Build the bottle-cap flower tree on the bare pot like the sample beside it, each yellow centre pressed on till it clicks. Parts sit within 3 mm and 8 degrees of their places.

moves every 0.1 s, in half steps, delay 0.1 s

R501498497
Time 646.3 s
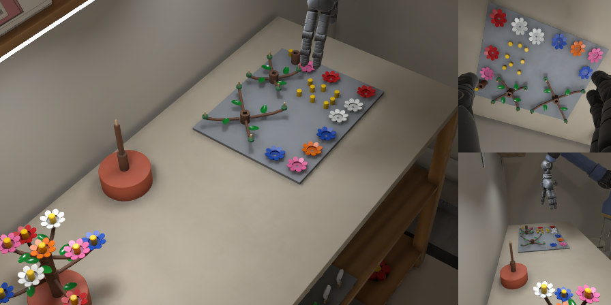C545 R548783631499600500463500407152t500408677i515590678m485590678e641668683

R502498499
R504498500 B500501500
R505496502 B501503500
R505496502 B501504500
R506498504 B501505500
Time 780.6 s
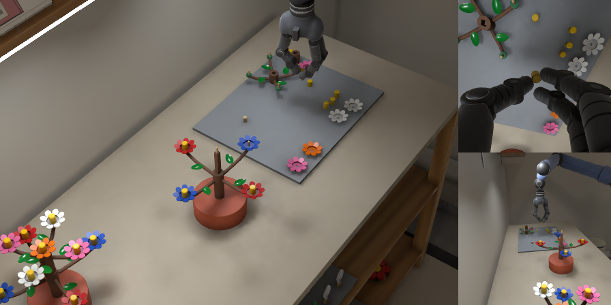C545 R536811635502600499590498457003t500487677i515516679m485510677e633698674

R473474451500538500500e464460466
R473472451500536500500e466478474
R471476452500538500500e466494480
R469478453500538500500e465498481
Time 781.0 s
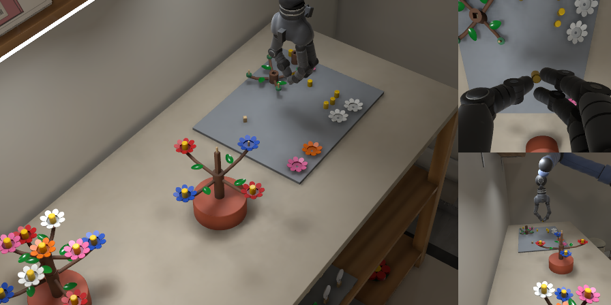C545 R530805625502600499574498433003t500487677i515516679m485510677e624692668

R469480453500536500500e463496478
R470478450500538500500e464474466
R472480449500538500500e465470463
R469480448500536500500e467486471
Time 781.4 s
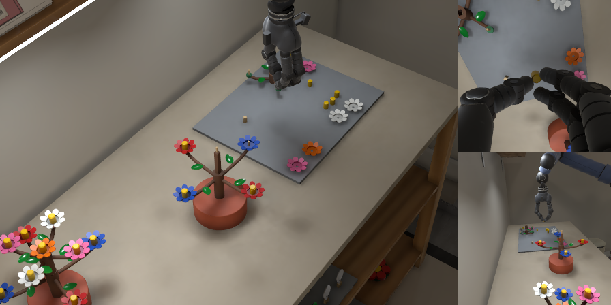C545 R522802615501600499552498414003t500487677i515516679m485510677e616688661

R468484451500538500500e465500477
R469486453500538500500
R470486450500538500500
R469486448499538503500e465496472
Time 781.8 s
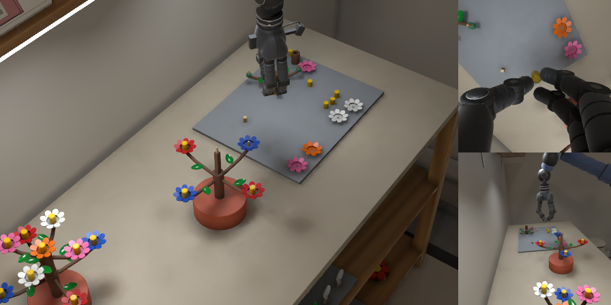C545 R516798605501600498528498404003t500487677i515516679m485510677e608685655

R469488448501536502500e468476460
R469488448500536500500e464480457
R468488446500538500500
R465492444500538500500
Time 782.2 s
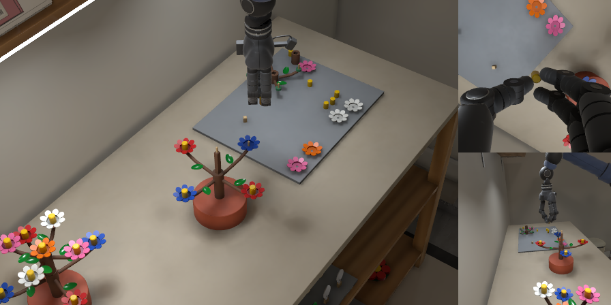C545 R509796594500600498500498400003t500487677i515516679m485510677e600681646

R460496439500536500500
R457502432500526500500
R455506428501514502500e446512450
R467510443501506502500e460510461
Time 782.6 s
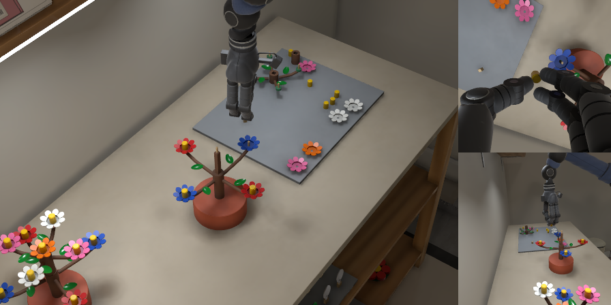C545 R500795582500600498472498404003t500487677i515516679m485510677e589684637

R481512465e475512479
R492508484498500501500
hold
hold
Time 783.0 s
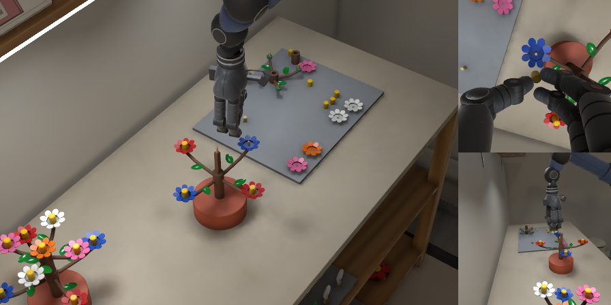C545 R493798572500600499468499405003t500487677i515516679m485510677e583685631

hold
hold
hold
R513498494
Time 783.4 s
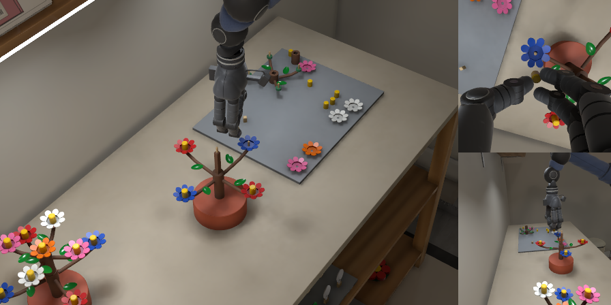C545 R493798572499600498468498405003t500487677i515516679m485510677e583685631

R524500491
R532504489
R532510489
R523514492
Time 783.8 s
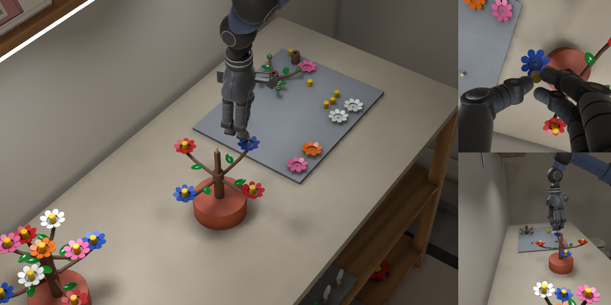C545 R498799570499600498468498405003t500487677i515516679m485510677e585685633

R511514495
R503512496
R501508497
R501506497
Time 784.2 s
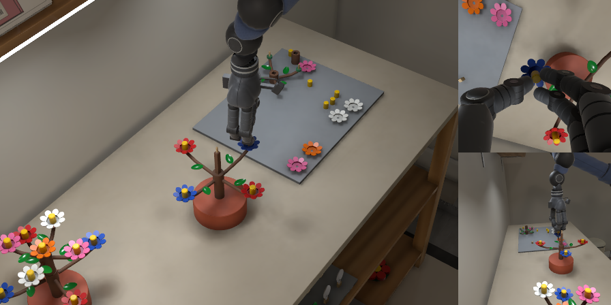C545 R500803570500600498468498405003t500487677i515516679m485510677e585687635

R501504497
R501502497
hold
hold
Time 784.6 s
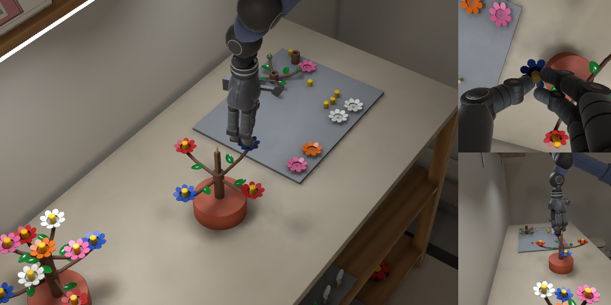C545 R500804570500600498468498405003t500487677i515516679m485510677e584688635

hold
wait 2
R500496496
hold
hold
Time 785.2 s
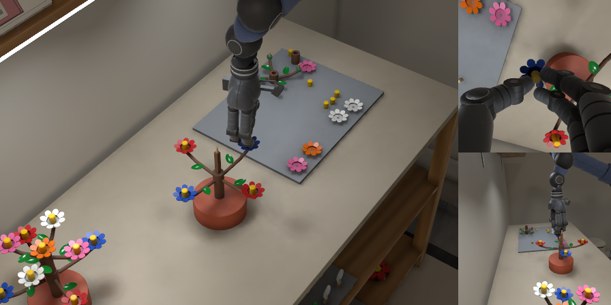C545 R500804569500600498468498405003t500487677i515516679m485510677e584688635

hold
Rt500501500i500497499
Rt500501500i500499500
Rt500498500i500502500m500502500
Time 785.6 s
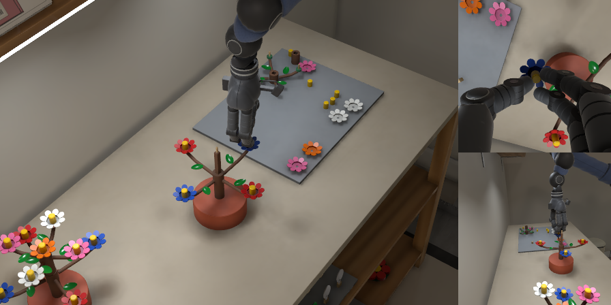C545 R500804569500600498468498405003t500487677i515516679m485510677e584688635

Rt500497500i500503500m500503500
Rt500496500i500504500m500505500
hold
Rt500497500i500500499m500505501
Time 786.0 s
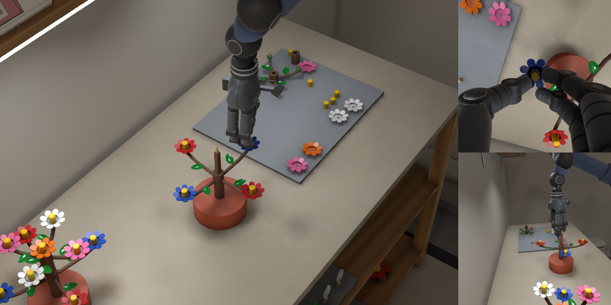C545 R500804569500600498468498405010t500483677i515520679m485513677e584688635

Ri500498500
R502492495i500497499
R503482492503500501500i500498500e499488489
R502478481504500500500m500501500e492484479
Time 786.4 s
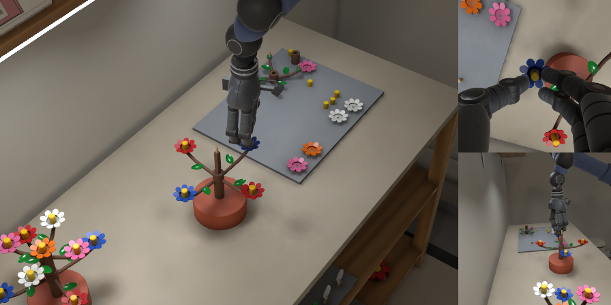C545 R500803569499600498468498405013t500481677i515518678m485516678e584688635

R501484469504500498500e483490473
R501498469504500498500
R502508481
R501512493
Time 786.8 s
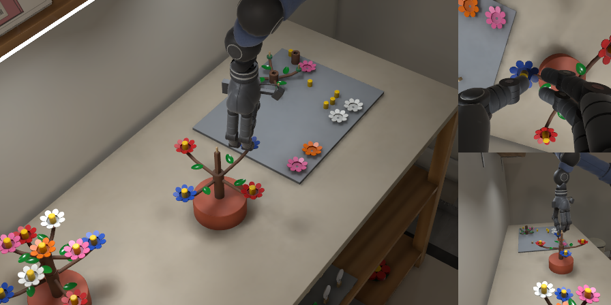C545 R500801564500600501468501405013t500481677i515518678m485517678e582685630

R501512497
R501512497
R500512496t500499500
R499516494
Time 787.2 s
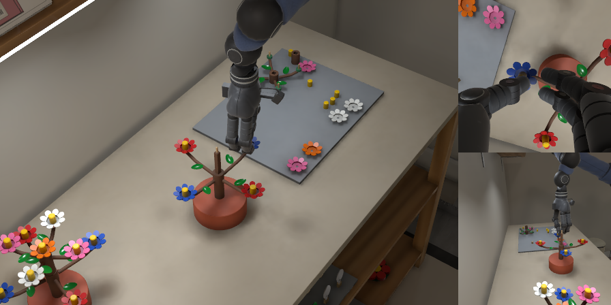C545 R500803564500600501468501405012t500482676i515518678m485517678e581686630

R499522494
R499524494t500499501
hold
hold
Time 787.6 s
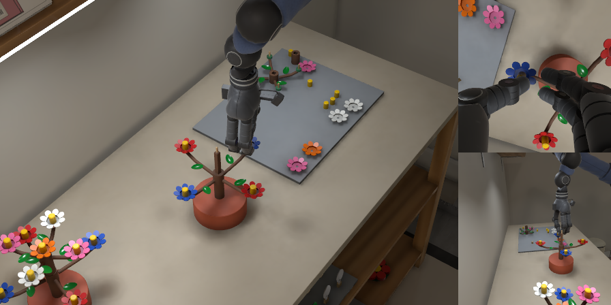C545 R500804563500600502468502405013t500482675i515518678m485517678e580687628

Rt500498503
R500518496
R501512497
R504506498t500496504
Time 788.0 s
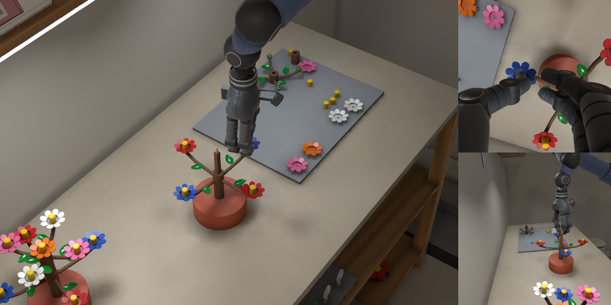C545 R500804563500600503468503405011t500483675i515518678m485517678e579687628

R504498500
R505490502t500489503i500505500m500505500
R505478502t500487502m500506500
R504468505t500491500i500505500e512484503
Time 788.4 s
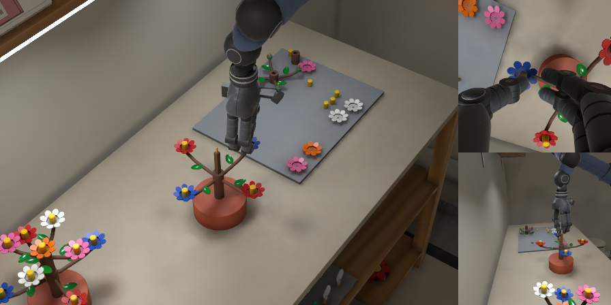C545 R500802564500600501468501405018t500478678i515519678m485519678e581686629

R508462518t500499498e524466504
R516462539t500503498e539452508
R523470569e548466526
R528480588e554488550
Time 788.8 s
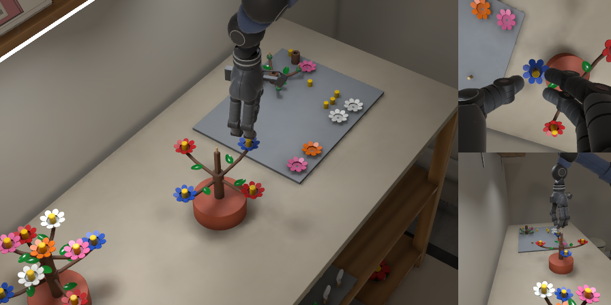C545 R503795571500600501468501405026t500474677i515523678m485523678e587678630

R530490596e554502559
R530498596e553508557
R531502594500500500500e551512553
R531506594e551512553
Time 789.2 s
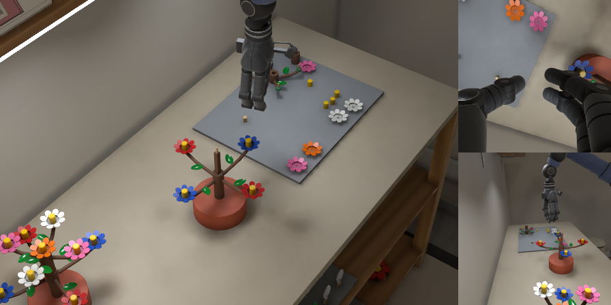C545 R509794593500600500468500405025t500475677i515523678m485523678e600677642

R531510594e550514550
R530512596500498500500e549518548
R530514596e548528550
R529514595e547536553
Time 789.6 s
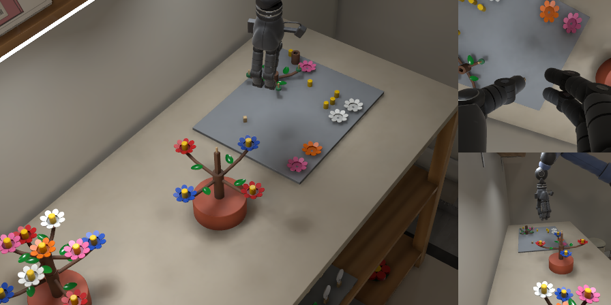C545 R516796614500600499469499405025t500475677i515523678m485523678e612680654

R531518594e546534547
R532520596e546528540
R530522592500500500500e543526535
R528522593e542526533
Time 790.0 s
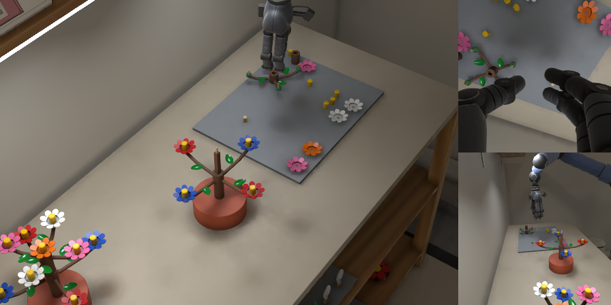C545 R523801636500600499469499405025t500475677i515523678m485523678e624686664

R528524593e539528532
R530526592e538526529
R530530592501500502500e535528528
R529532590e532528525
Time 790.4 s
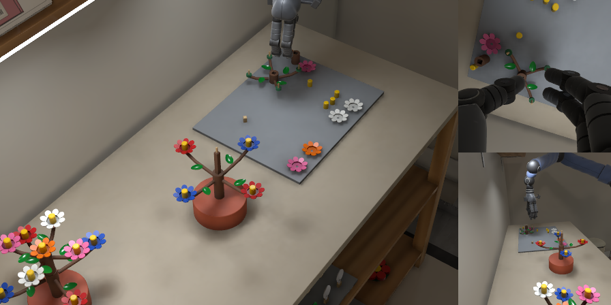C545 R530808657499600498469498405025t500475677i515523678m485523678e634691671

R529534590
R527538585500498500500e524546527
R524540575
R520540561
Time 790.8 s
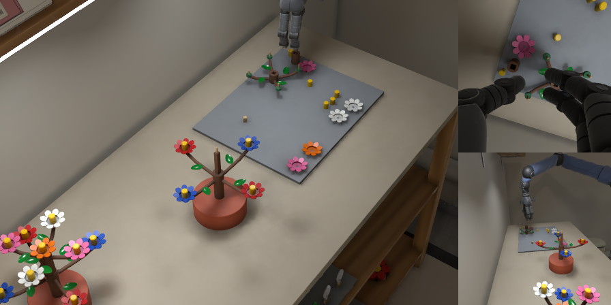C545 R536817677499600497470497405025t500475677i515523678m485523678e641698677

R512530541e506542517
R508520521e506544517
R506510508e502528510
R502500499
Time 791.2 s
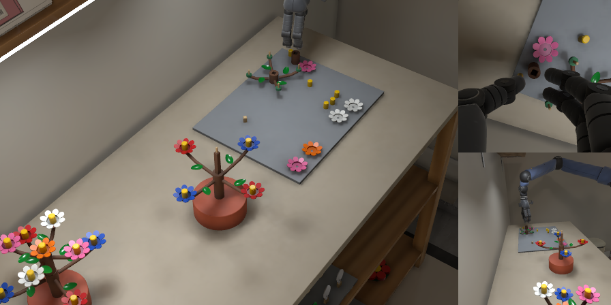C545 R538823686499600497470497405025t500475677i515523678m485523678e644706681

hold
hold
R501510497
R502524499
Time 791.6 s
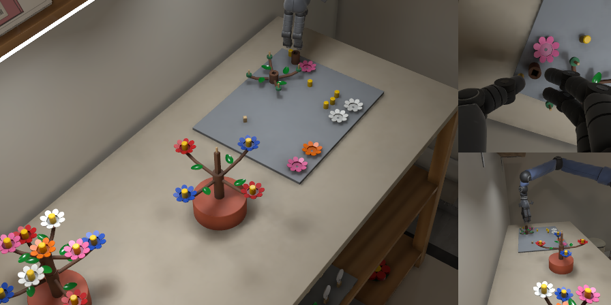C545 R538823686499600498470498405025t500475677i515523678m485523678e644707681

R504536498500502500500
R501538497
R501530497
R501516497
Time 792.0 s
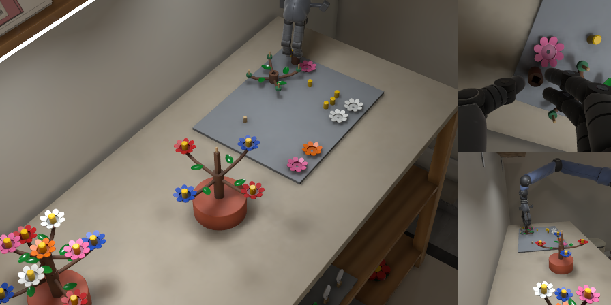C545 R538832686500600498469498405025t500475677i515523678m485523678e643711682

R501508497
R503506496
hold
hold
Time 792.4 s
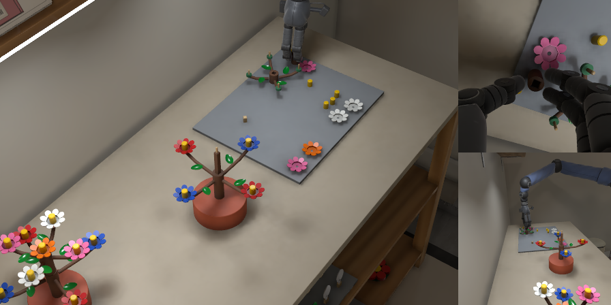C545 R539835686499600498469498405025t500475677i515523678m485523678e642713682

Rt500504500i500495500m500495500
Rt500505500i500494500
Rt500505500m500495500
Rt500505500i500494500m500494500
Rt500502500i500494500m500494500
